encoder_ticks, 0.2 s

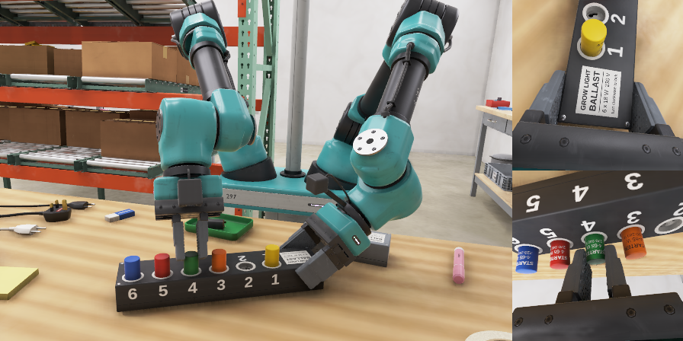R joints -18 58 75 -28 26 9, 824 -7 73, 44 24 -87, -47 88 0, 19. L joints 1 49 84 52 34 72, 728 135 30, 37 -69 -62, -88 -48 0, 70. Camera 1307 206 322, -94 -24 -24, -25 97 3
1838,2704,2904,1727,2345,2149,19,2060,2608,3009,2641,2433,2866,70

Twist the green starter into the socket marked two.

1842,2709,2872,1825,2367,1993,9,2060,2608,3008,2640,2435,2875,55
